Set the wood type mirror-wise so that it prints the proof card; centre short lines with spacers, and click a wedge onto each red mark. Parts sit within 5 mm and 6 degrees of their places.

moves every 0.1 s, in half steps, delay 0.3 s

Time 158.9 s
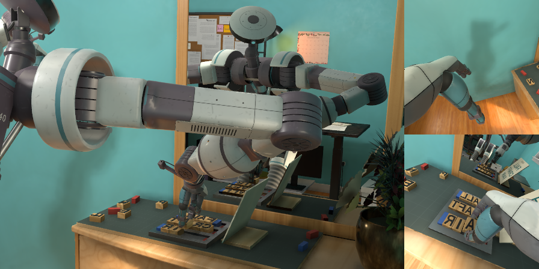C510 R493645648480598504543505590024t522528653i523587655m509556579e559544537 L353544722500600500475500403119t522514652i530370654m506370654e259551652

hold
R502502501
R502512501
R502522501501502498500
R502526501
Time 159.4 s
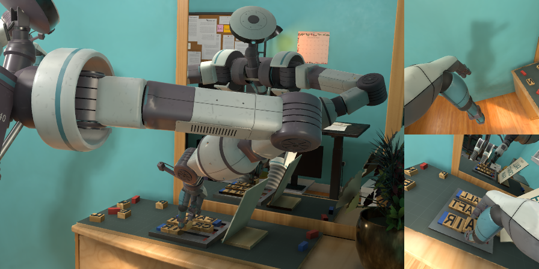C510 R493646648480598504543505590024t522528653i523587655m509556579e559544538 L353544721501600500475500403119t522514652i530370654m506370654e259551652

R500522500
R500514500
R499508502
R496506502
R495504503
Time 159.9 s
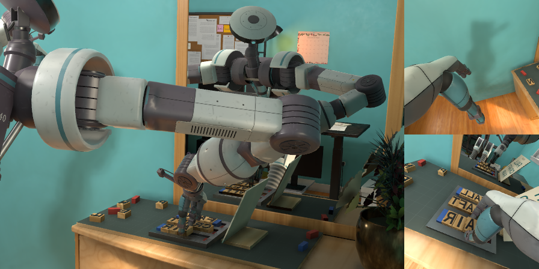C510 R494650648481598505544504590024t522528653i523587655m509556579e559546540 L353544721500600500475500403119t522514652i530370654m506370654e259551652

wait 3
Rt501509498i501491498
R499502502t499500500i500499500
Rt500499500i500501500
hold
Rt501500500i500501500
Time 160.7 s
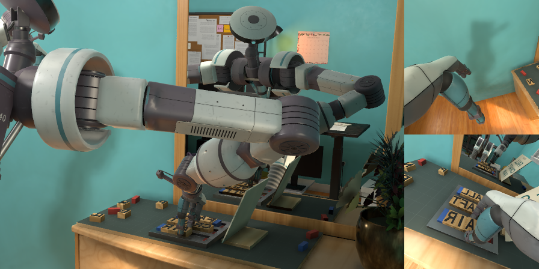C510 R493652649481598505544504590024t521527653i523587655m509556579e559547541 L353544721501600500475500403119t522514652i530370654m506370654e259551652

R500500500i500502500
Rt501497500i500504500
R500496500i499504500
R500482500t500498500i500504500
R500468500i500501500m500499504
R500476500t500501500m500498509
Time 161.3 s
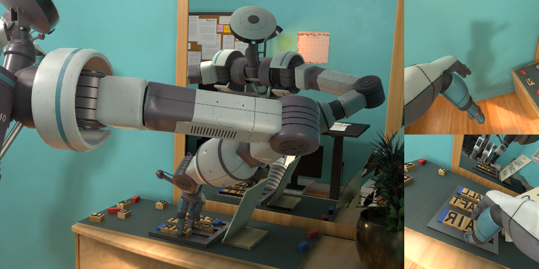C510 R493652649481598505544504590029t522524653i523591655m509556579e559547541 L353544721501600500475500403119t522514652i530370654m506370654e259551652

Rm500498509
R500500500i499499500m500499509
hold
Rm500500504
hold
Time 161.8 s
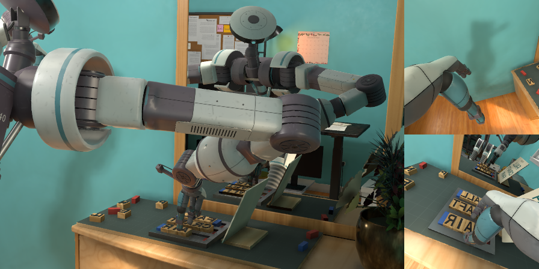C510 R493647649481598505544504590030t522523653i522593655m509554587e559546539 L353544721501600500475500403119t522514652i530370654m506370654e259551652

R501498498
hold
hold
R498500499
hold
hold
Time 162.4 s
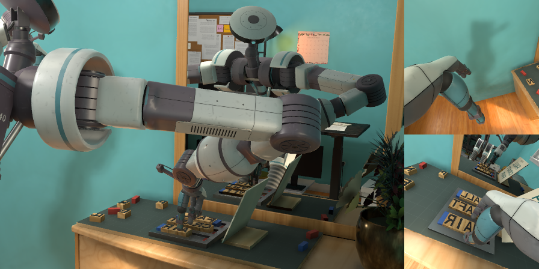C510 R493647649481598505544504590029t522523653i522592655m509554592e559546539 L353544721501600500475500403119t522514652i530370654m506370654e259551652

R491480505498504499500t500497500i500504500
R476466511497512498500t500493500i500507500
R446472523495526493500
R419486535494538488500
R408494542493542487500e462540677
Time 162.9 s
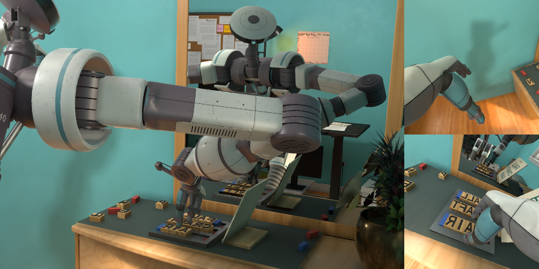C510 R492645649481598505545504589030t522523653i522593655m509554593e559546540 L353544721500600500475500403119t522514652i530370654m506370654e259551652

R407498543492542488500e448538681
R409502540490542490500e429540679
R408502539489542488500e414544672
R406500541489542488500e399548660
R403500545487544490500e387548648
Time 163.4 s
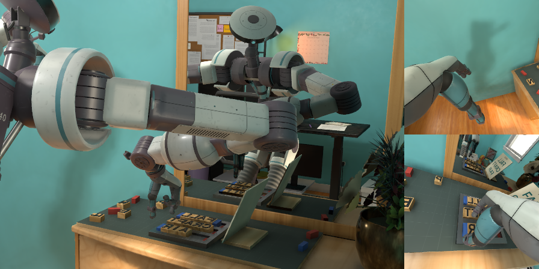C510 R470641659491599504574504567039t522517653i522599655m509554593e552553574 L353544722500600500475500403119t522514652i530370654m506370654e259551652

R399502547486548492500e378542638
R396502547485550490500e369518633
R395500549483550492500e365486625
R395498549484548495500e365468612
R396500547485548496500e368466595
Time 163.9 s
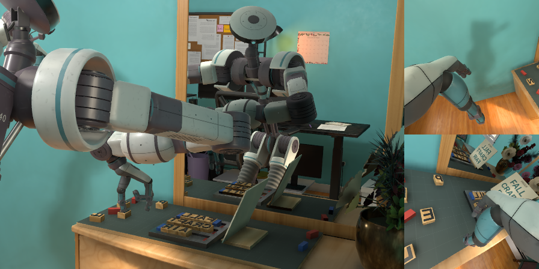C510 R445641670498600495595503530039t522517653i522599655m509554593e525565615 L353544721500600500475500403119t522514652i530370654m506370654e259551652

R400506546486550499500e372464580
R408514545486546502500e379462565
R437528531490532503500e411472541
R468538515496516502500e447486522
R492528504e478496508
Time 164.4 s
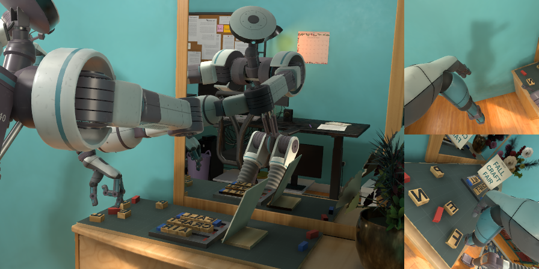C510 R417642682497598482599500483039t522517653i522599655m509554593e490558643 L353544721500600500475500403119t522514652i530370654m506370654e259551652

R500510500
hold
R501502498500500500500
R500504500t500504500i500498500
R500518497500498500500t500507500i500495500e491494505
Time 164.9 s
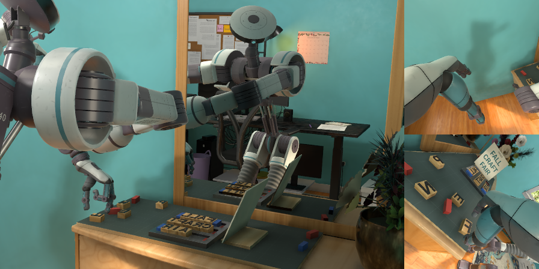C510 R411648685494598479596500472039t522517653i522599655m509554593e476554649 L353544721500600500475500403119t522514652i530370654m506370654e259551652

R502534494e485484509
R501528496t500505500i500495500e488490506
R500514500t499504500i500495500
R500506500i500495500
R501504498t500504500i501495500
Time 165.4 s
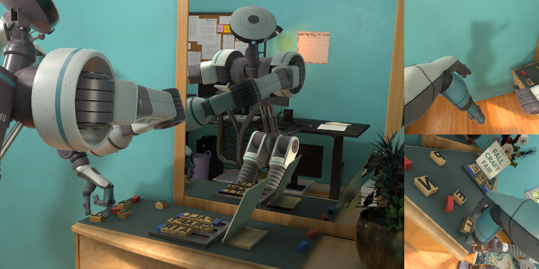C510 R411652684494598479596500473032t522522653i522595655m509554593e474553650 L353544721500600500475500403119t522514652i530370654m506370654e259551652

R500502500t500504500i500495500
Rt501500500i500499500
Rt501506499i501494499m500500499
R500498500t501513497i502487497m500500496
R500480500t501518496i502483496
R504458498501498498500m500500496
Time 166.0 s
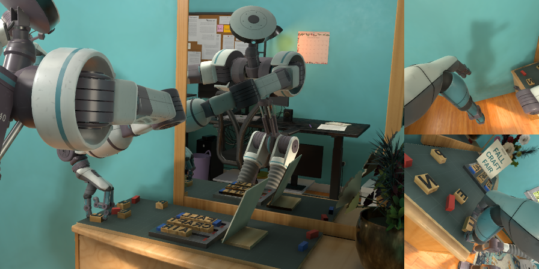C510 R411655684494598479596500473025t521526654i522589655m509554593e474554650 L353544721500600500475500403119t522514652i530370654m506370654e259551652

R523442490500488500500t501517496i502482496m500500496
R549442477500478500500m500500496
R572458468500468500500m500500496e562426483
R587482462498462499500e563416479
R591494460498460499500m500500496e566434471
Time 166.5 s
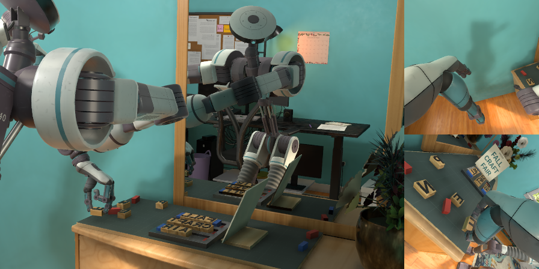C510 R413647683495598479597500477022t521528653i522588654m509554587e477549650 L353544722501600500475500403119t522514652i530370654m506370654e259551652

R591500460497458500500e577456461
R591500460497458500500e583470454
R592500458500460500500m500501498e590482444
R590498457500460500500
R590498457500458500500
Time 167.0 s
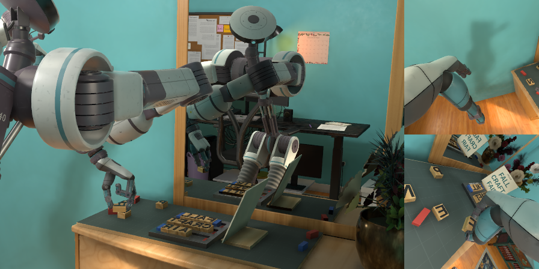C510 R435641673503598479599500512022t521528653i522588654m509554581e496531642 L353544721501600500475500403119t522514652i530370654m506370654e259551652

R589498458500458500500
R589500458500460500500e596498408
R592500458500460500500
R595502458500460500500
R592498458500458500500e582476381
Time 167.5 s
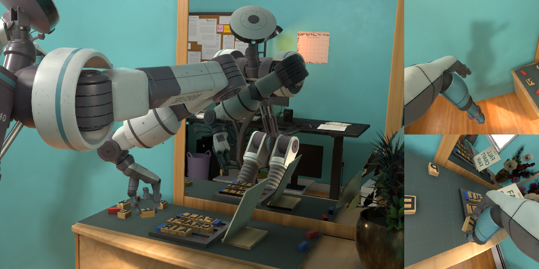C510 R461641662511598481587500549023t521528653i522588654m509555579e521525624 L353544721501600500475500403119t522514652i530370654m506370654e259551652

R589500456502458501500e576480369
R588500457502460501500e573484356
R584506459500462500500e565498355
R561516472500474500500e545520385
R532526485502486501500e525540430
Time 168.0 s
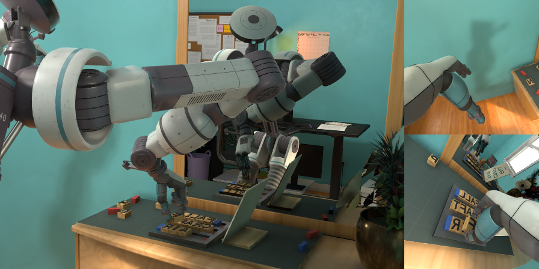C510 R486641651517598486561500579023t521528653i522588654m509555579e544522593 L353544721501600500475500403119t522514652i530370654m506370654e259551652

R514520496e510524472
Re504512488
hold
R500498500500500500500
R500502497
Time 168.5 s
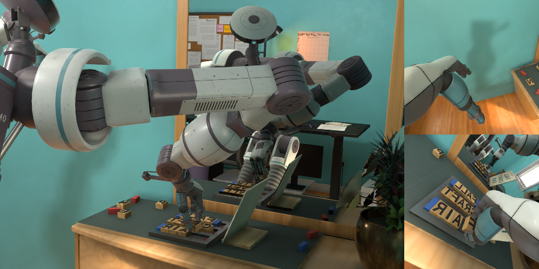C510 R500646644520598491543500590023t521528653i522588654m509555579e555526568 L353544721500600500475500403119t522514652i530370654m506370654e259551652

R500502500
R499514502501504498500e501518506
R498524503501506498500e501536506
R499526502e500534503
R502520501e500522500
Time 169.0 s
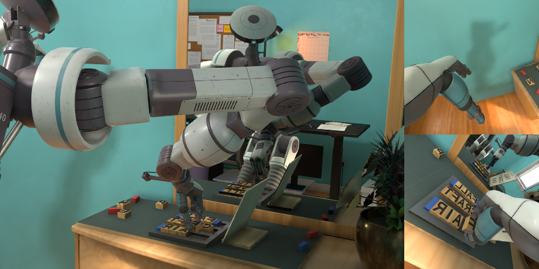C510 R500645644520598491543500590023t521528653i522588654m509555579e555527567 L353544721500600500475500403119t522514652i530370654m506370654e259551652

R498516499e501518498
R497510500e501520496
R496506502e500518497
R496504502e500516497
Re500512497
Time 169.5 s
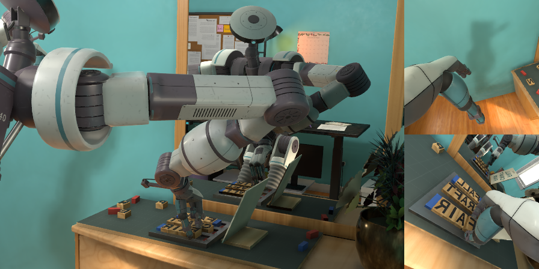C510 R500651645520598490545499589023t521528653i522588654m509555579e555534568 L353544721500600500475500403119t522514652i530370654m506370654e259551652

R497502500
hold
hold
R498504499t502512498i502486497m500501499e500508497
Rt501504499i501495499m500501500e501514493
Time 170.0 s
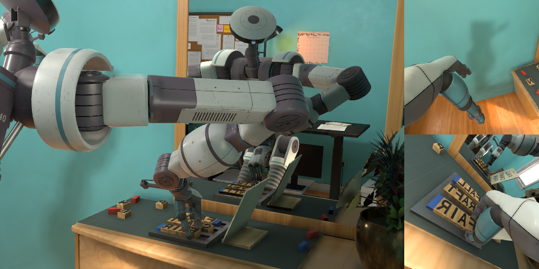C510 R499652645520598491546499589023t520529653i522588654m509555579e555537567 L353544721500600500475500403119t522514652i530370654m506370654e259551652

Rt500499500i500501500m500499500
Rm500499501e502512491
R500502500t500499500e502516488
Rt500499500i500501500e504514485
Rt501498500i500502500e502514488
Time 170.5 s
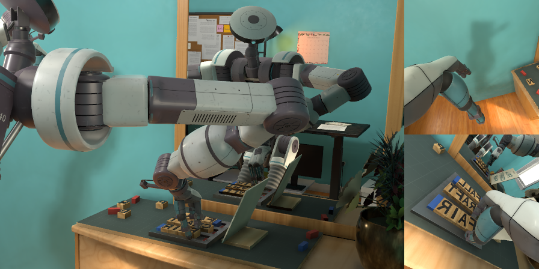C510 R499652645520598491545499589024t520528653i522589654m509556579e555539566 L353544721501600500475500403119t522514652i530370654m506370654e259551652

R501498498t501498500e500512490
R500482500e503512480
R502468501e504510473
R502476501t500499500m500500504e503504480
R498492499m500500507
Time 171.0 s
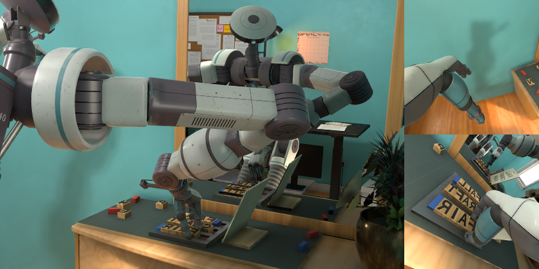C510 R499652645520598491545499589027t520526653i522591654m509555580e556542563 L353544721501600500475500403119t522514652i530370654m506370654e259551652

Rm500499509
Rm500500507
Rm499500506
hold
R504486498t501496501i500504500
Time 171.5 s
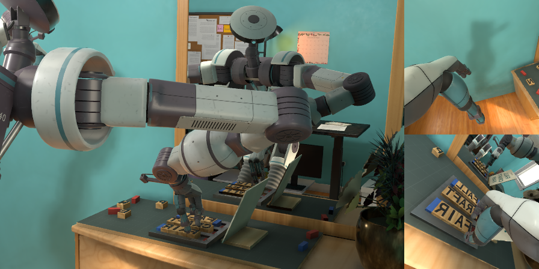C510 R499647645520598491545499589028t521524653i522592655m509554585e557544559 L353544721501600500475500403119t522514652i530370654m506370654e259551652

R507464498t501492501i500507500m500500501
R522440495500502500500i499506500
R547424489500504503500t500496500
R565418483502504504500
R573416482502504504500
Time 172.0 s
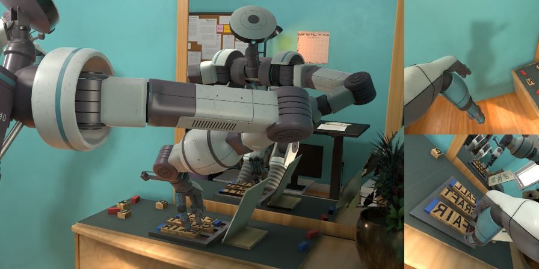C510 R499645645520598491545499589031t521522653i522594655m508554592e557542557 L353544722501600500475500403119t522514652i530370654m506370654e259551652

R573418482502504504500
R573420482502504504500
R576424481502504504500
R581426482503504502500
R589438481503504502500
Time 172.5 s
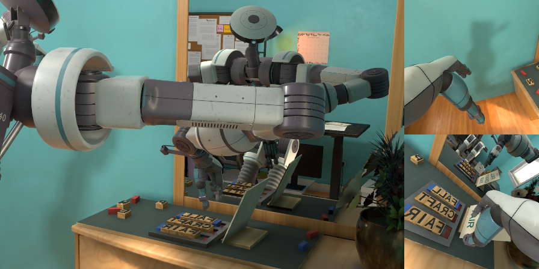C510 R516622641516598491548500587039t521517653i521599655m508554593e559537530 L353544721501600500475500403119t522514652i530370654m506370654e259551652

R596454482503504505500e481514424
R604482485503504505500e481518437
R606512489503504505500e486516453
R600538493503504505500e491506470
R590564493503504505500e494506482
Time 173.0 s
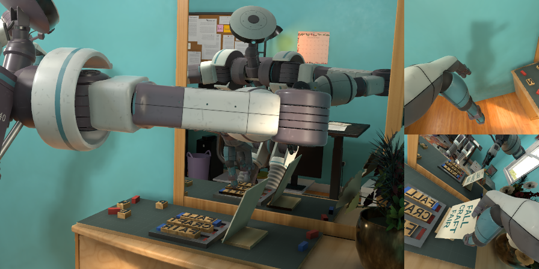C510 R536605636513599493551499586039t521517653i521599655m508554593e555538507 L353544721501600500475500403119t522514652i530370654m506370654e259551652

R582576496505504504500
R577582500505502504500
R574584500505502504500
R572588499502502504500
R570590499502502504500
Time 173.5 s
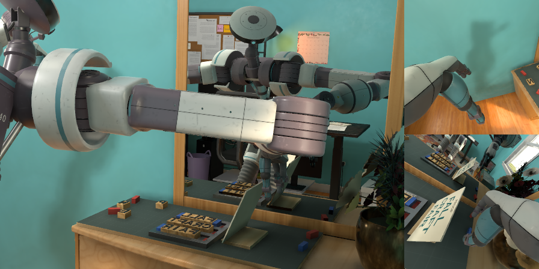C510 R564615634506600496555500584039t521517653i521599655m508554593e553541499 L353544721501600500475500403119t522514652i530370654m506370654e259551652

R567590502505502504500
R553584501
R528570500
R508550499
R500522500
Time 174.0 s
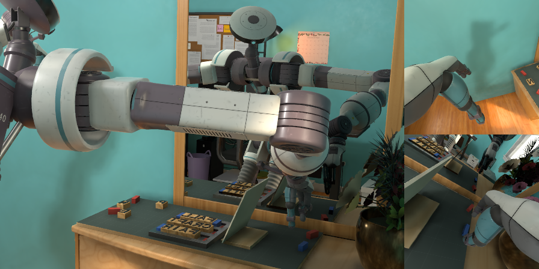C510 R582636634502600498556501583039t521517653i521599655m508554593e555540507 L353544721500600500475500403119t522514652i530370654m506370654e259551652

hold
hold
hold
R502518501502496501500t500505500i500496500
R503534502502494501500t500506500i500495500
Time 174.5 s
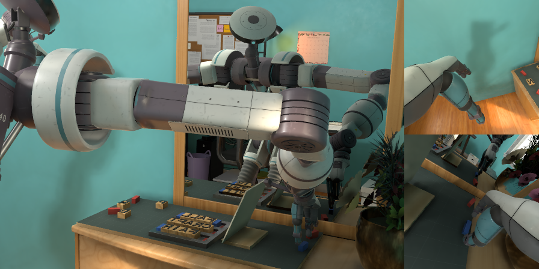C510 R588649634501600499556500583039t521517653i521599655m508554593e556540512 L353544721500600500475500403119t522514652i530370654m506370654e259551652

R502532501t500506500i500495500
R500518500t500504500i501495500
R500506500t500504500i501495500
Rt500504500i500495500
R500500500t500504500i500495500
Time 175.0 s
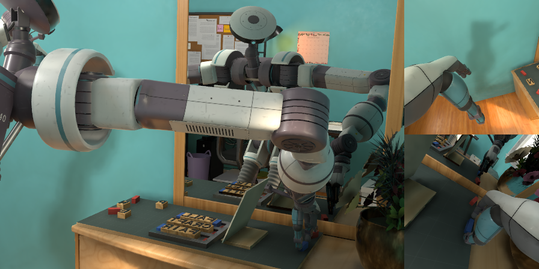C510 R588654634501600500554500584032t521522653i521595655m508554593e557540515 L353544721500600500475500403119t522514652i530370654m506370654e259551652

R500502500t500504500i500495500
Rt500502499i500497499
R500498500t501509498i501491498m500500497
R500480500t501516497i502485497m500499496
R497454500t501518497i502484497
R486430499500498500500t501518496i502483496m500500496
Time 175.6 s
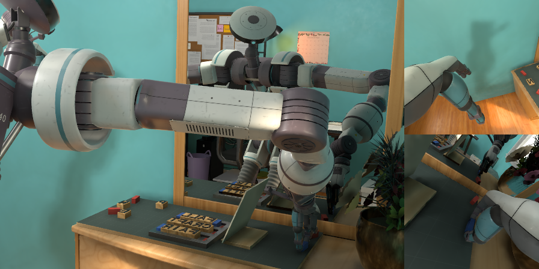C510 R588655634501600500554499584025t521527654i522589655m508554593e557540515 L353544721501600500475500403119t522514652i530370654m506370654e259551652

R470412502m500500496
R455410505498496499500t502517496m500500496
R444414506497496498500m500500496
R438418507497496498500e490504471
R435420507498496499500m500500496
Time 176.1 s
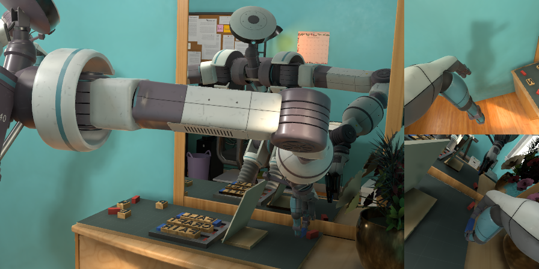C510 R586644634501600500553499585022t521528653i522588654m508554587e556539508 L353544721501600500475500403119t522514652i530370654m506370654e259551652

R434422506498496499500
R434420506498496499500m500501497
R428424507498494499500
R423432507497494500500
R416446510497496500500m500501499
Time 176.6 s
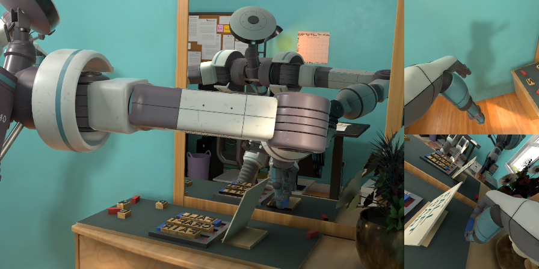C510 R569618636504600499550499587022t521528653i522588654m508554581e553539500 L353544721501600500475500403119t522514652i530370654m506370654e259551652

R409466509498496499500
R406498509498496499500
R409528509499496502500
R416554510
R427570508500498503500
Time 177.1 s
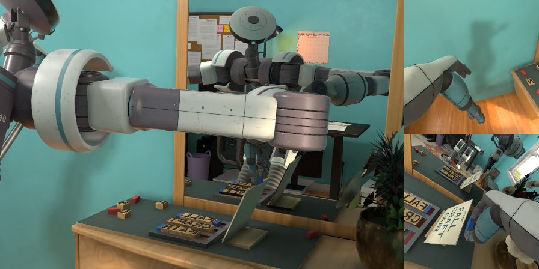C510 R547602638506600498546499589023t521528653i522588654m508555579e554538501 L353544721500600500475500403119t522514652i530370654m506370654e259551652

R433578508502498504500
R437580506
R439582505502500504500e510506554
R439584506e510506564
R441584507500498503500e508506573
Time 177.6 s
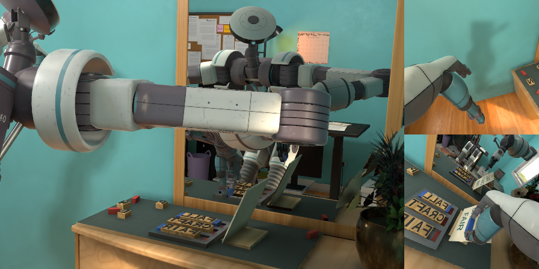C510 R525616640504600499544499590023t521528653i522588654m508555579e557538512 L353544721500600500475500403119t522514652i530370654m506370654e259551652

R445580505500498503500
R461566504
R479552501
R493528499
hold
